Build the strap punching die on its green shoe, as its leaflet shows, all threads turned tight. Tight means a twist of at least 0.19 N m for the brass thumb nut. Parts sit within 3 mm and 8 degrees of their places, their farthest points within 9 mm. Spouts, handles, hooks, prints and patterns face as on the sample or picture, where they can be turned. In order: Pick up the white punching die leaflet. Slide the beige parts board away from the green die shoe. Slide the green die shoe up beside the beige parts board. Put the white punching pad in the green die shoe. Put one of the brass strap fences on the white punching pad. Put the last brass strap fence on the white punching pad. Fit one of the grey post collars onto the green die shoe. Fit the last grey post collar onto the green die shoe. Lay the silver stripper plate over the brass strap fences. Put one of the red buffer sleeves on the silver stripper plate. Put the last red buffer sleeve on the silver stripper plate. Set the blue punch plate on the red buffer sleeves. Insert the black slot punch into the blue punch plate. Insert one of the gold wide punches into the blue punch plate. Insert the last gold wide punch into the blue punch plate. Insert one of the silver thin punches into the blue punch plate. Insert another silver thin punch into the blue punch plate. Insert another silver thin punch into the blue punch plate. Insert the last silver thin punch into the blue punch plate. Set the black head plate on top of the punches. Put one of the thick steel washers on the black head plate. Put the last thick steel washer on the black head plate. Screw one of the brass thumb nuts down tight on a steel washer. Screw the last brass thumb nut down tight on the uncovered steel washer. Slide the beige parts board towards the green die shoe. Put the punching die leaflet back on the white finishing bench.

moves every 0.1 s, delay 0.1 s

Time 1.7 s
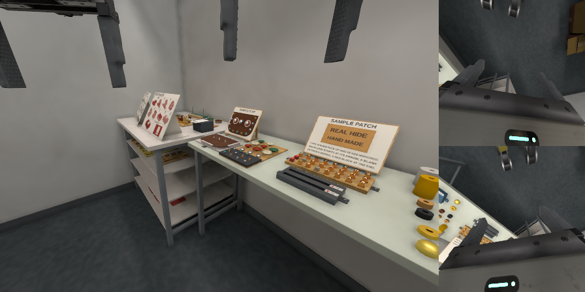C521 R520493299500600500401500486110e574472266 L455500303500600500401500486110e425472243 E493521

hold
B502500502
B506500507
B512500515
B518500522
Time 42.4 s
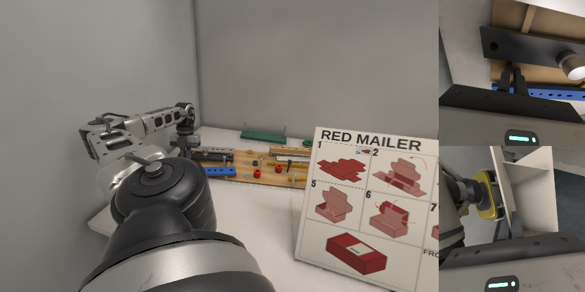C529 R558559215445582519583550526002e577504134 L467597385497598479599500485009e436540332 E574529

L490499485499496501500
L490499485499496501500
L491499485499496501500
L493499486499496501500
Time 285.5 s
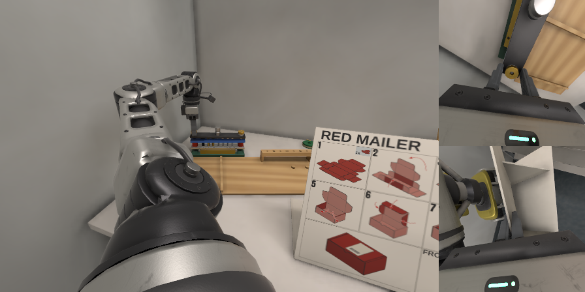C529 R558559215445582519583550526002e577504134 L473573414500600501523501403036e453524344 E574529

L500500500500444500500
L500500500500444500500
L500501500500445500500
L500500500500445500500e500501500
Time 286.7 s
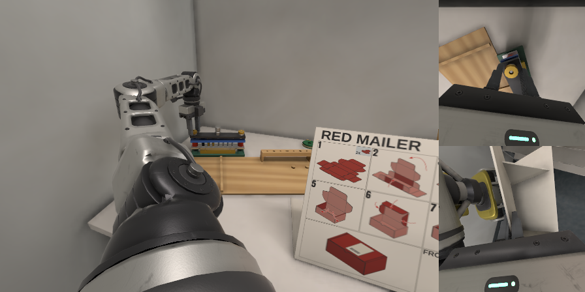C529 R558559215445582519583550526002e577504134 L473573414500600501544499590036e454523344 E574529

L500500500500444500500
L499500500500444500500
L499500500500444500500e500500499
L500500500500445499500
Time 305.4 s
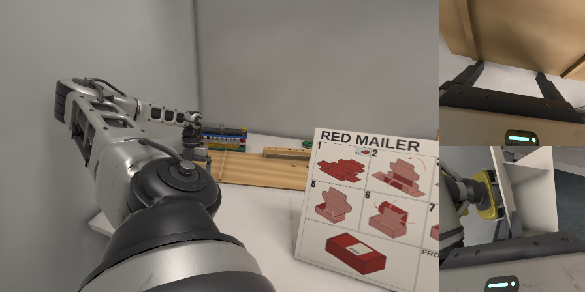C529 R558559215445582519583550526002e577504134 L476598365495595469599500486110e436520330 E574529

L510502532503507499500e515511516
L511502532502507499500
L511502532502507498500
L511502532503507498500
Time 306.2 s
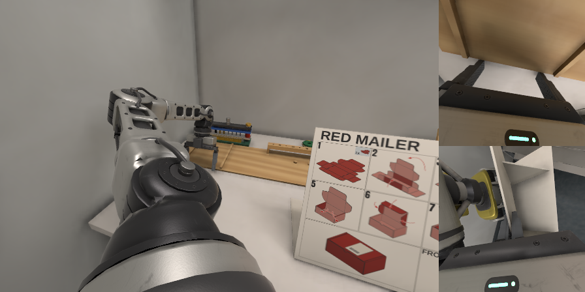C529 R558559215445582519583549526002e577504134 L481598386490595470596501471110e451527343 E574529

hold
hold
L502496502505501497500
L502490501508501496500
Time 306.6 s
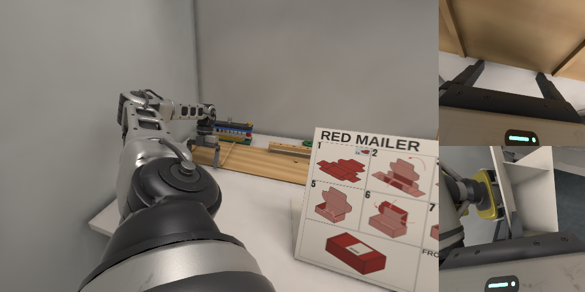C529 R558559215445582519583550526002e577504134 L482598389489595470595501469110e453528345 E574529

L505491513511501495500
L510497527513500495500
L516503541515500495500
L519504548517500494500
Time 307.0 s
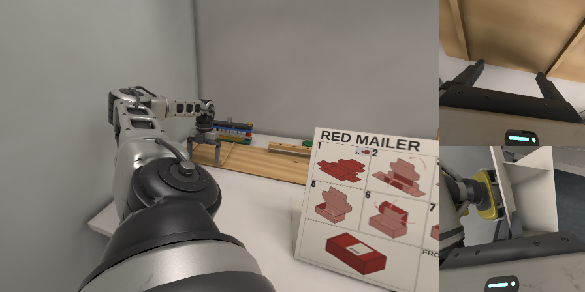C529 R558559215445582519583550526002e577504134 L484595394495599485595500469110e450526343 E574529

L519503549517500494500
L518502546517500494500
L517502534513500496500
L515501520508500497500
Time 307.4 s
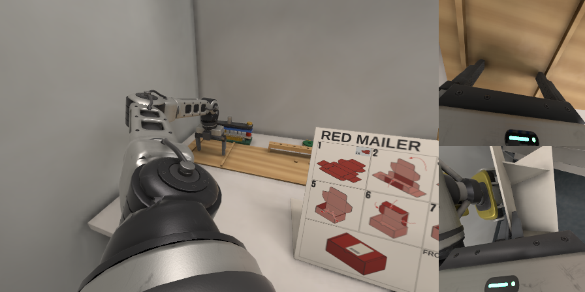C529 R558559215445582519583550526002e577504134 L492597414503600509595500468110e457530347 E574529

L515500507504500498500
L515500498
L520500494
L522500493
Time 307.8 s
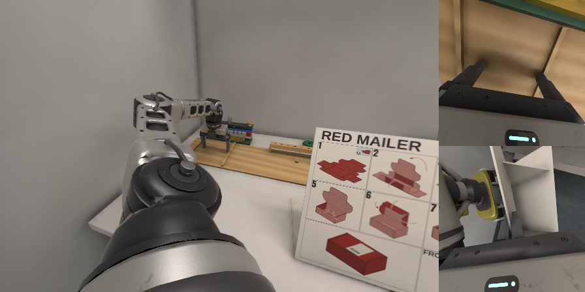C529 R558559215445582519583550526002e577504134 L497597419505599516595500469110e460531348 E574529

L521500493
L517498493
L508488489500501499500e493500498
L499477486e484496493
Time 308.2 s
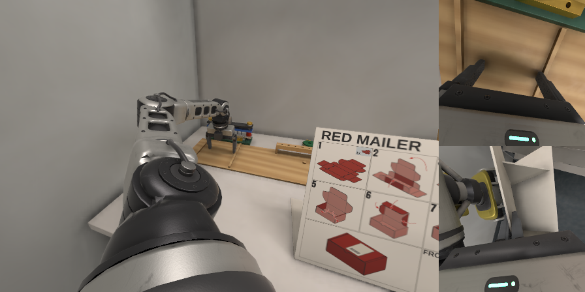C529 R558559215445582519583550526002e577504134 L504597417505598517595500469110e461531349 E574529

L492472485e482494492
L491477489e485494492
L495488494e492499496
L498496498e498499499
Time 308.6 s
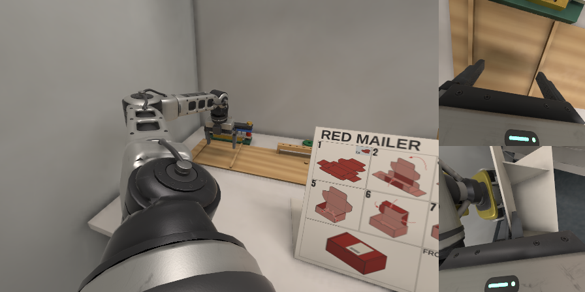C529 R558558215445582519583550526002e577504134 L502586412506598517595500468110e455529346 E574529

hold
hold
R500498500
R500494500e500496499 L500496500e500497500
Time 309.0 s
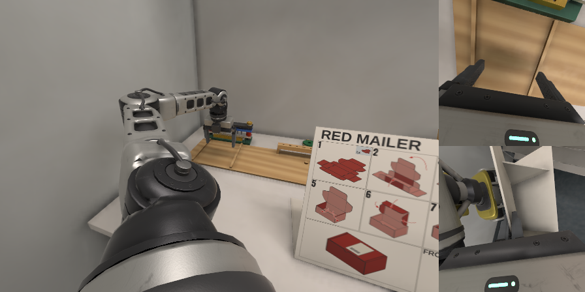C529 R558558215445582519583550526002e577504134 L502585411506598517595500468110e454529345 E574529

R500487500e500489499 L500489500e500490500
R500480500e500483499 L500481499e500483500
R500475500e499480499 L500476500e500481500
R500477500e500481499 L500478500e501482500
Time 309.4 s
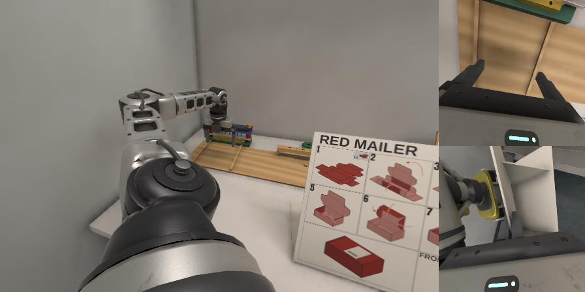C529 R558558215445582519583550526002e577504134 L502585411506598517595500468110e454529345 E574529

R500480500e500481500 L500481500e501482500
R500481499e500482499 L500482500e500482500
R500480499e500481499 L500481500e500481500
R500480500e501480500 L500482500e500480500
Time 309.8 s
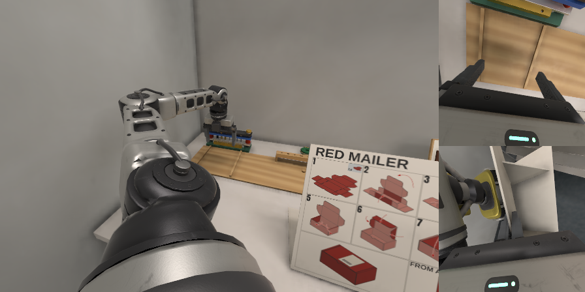C529 R558557215445581519583550526002e577504134 L502584411506598517595500468110e454529345 E574529

R500479500e501479500 L500481500e501479500
R500477500e500478500 L500478500e501478500
R500479500e500480500 L500480500e501479500
R500485500e501483500 L499486500e500481500
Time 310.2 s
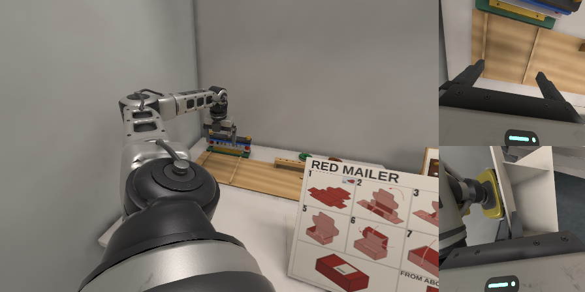C529 R558557215445582519583550526002e577504134 L502584411506598517595500468110e454529345 E574529

Re502489500 Le500488500
L500499500
hold
hold
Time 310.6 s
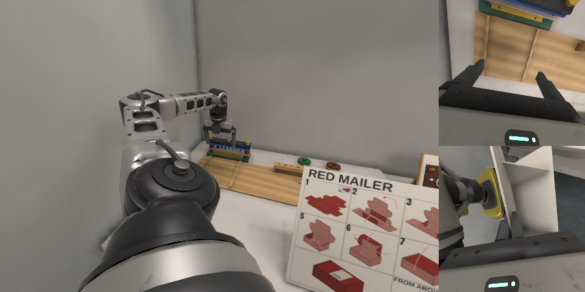C529 R558559215445581519583550526002e577505134 L502586411506598517595500468110e454529345 E574529

hold
hold
L503500499
L510502496498501499500
L521504491496503497500
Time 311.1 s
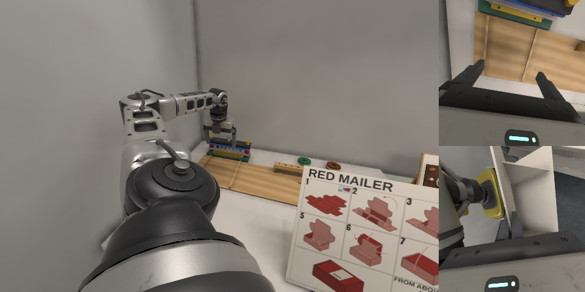C529 R558559215445582519583550526002e577505134 L502586411506598517595500468110e454529345 E574529

L532505486494505495500
L543505480492507494500e517510509
L552503474490509493500e522512510
L561499468490511493500e527510510
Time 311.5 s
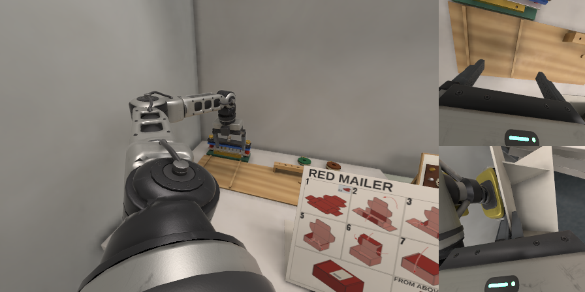C529 R558559215445582519583550526002e577505134 L515588405513599508592491462110e459532348 E574529

L567493461489513493500
L572484454489515492500
Re500499500 L572476448489517492500e541498508
L570467443490519493500e545491505
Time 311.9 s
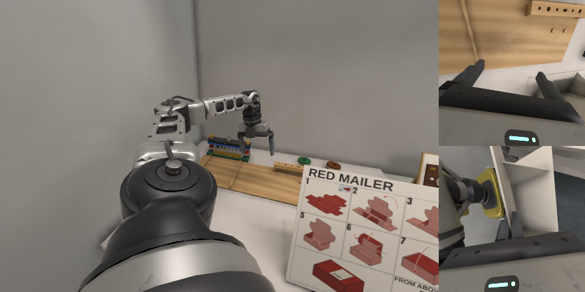C529 R558558215445582519583550526002e577504134 L544585389524596489581474448110e473535353 E574529

L571454436491521493500e550484503
L563448432493522495500e550478499
L550444432496522497500e546470494
L540439431499522498500e543464489
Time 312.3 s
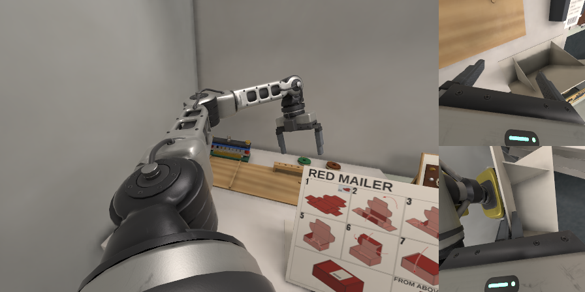C529 R558559215445582519583550526002e577504134 L573568364526592469560460431110e493529354 E574529

L529436431501521499500e538458484
L519436433503520500500e532452478
L509438436506518501500e526451474
L501441440508516501500e519451470
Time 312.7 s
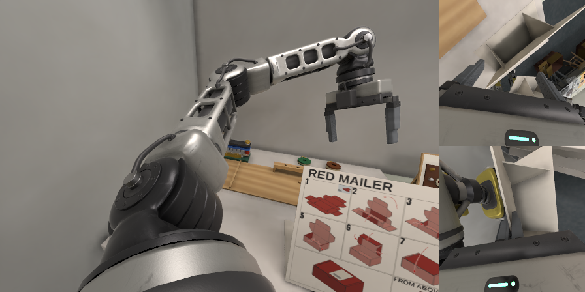C529 R558559215445582519583550526002e577504134 L587541334516592464535461415110e509511348 E574529

L494446444509514502500e512451466
L488451450510512502500e506453464
L484456455511509502500e501457463
L482462460511507502500e497462463
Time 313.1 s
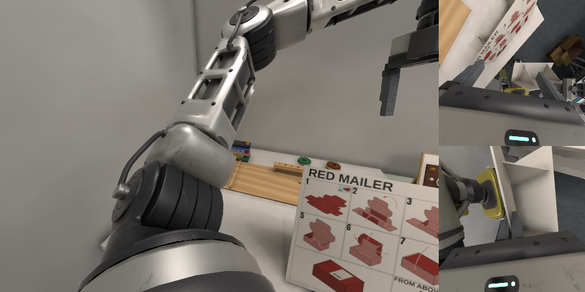C529 R558559215445582519583550526002e577504134 L585517310506597475517474405110e515490334 E574529

L482468464510505502500e494467464
L483473469509504502500e492472467
L484478475509502502500e492477471
L485483480508501501500e492483475
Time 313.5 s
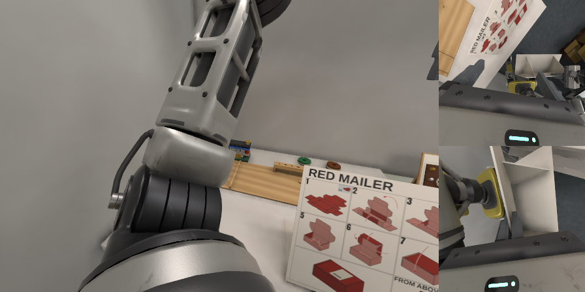C529 R558559215445582519583550526002e577504134 L578503294502599490509490401110e513476318 E574529

L488487485506501501500e492488480
L491491489504500501500e494491485
L495495494e496494492
hold
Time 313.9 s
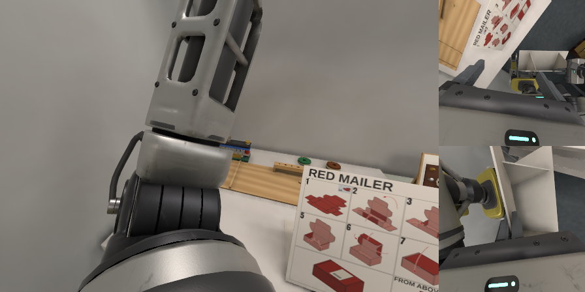C529 R558559215445582519583550526002e577504134 L573497287500600500509500400110e510470309 E574529

L500500500
hold
hold
R495498513
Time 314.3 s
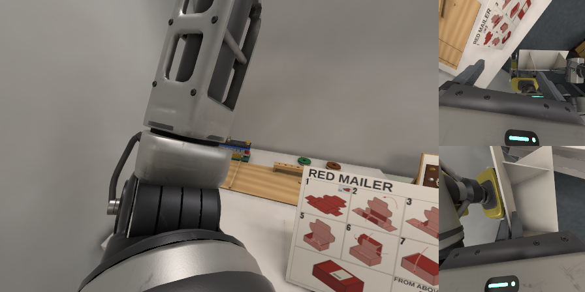C529 R558559215445582519583550526002e577504134 L572496286500600500509500400110e510469308 E574529

R491498528
R489499538
R488499541
R487499542e511487544
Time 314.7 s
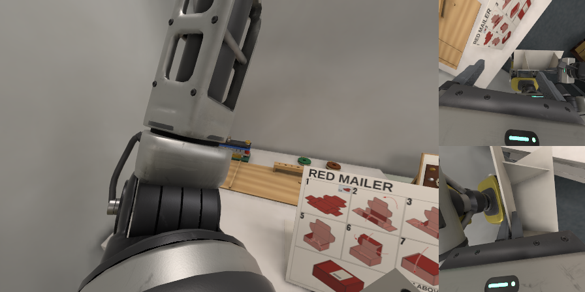C529 R554559227445582519583550526002e581501143 L573496286500600500509500400110e510469308 E574529

R488498541
R490498534
R493498524
R496499512
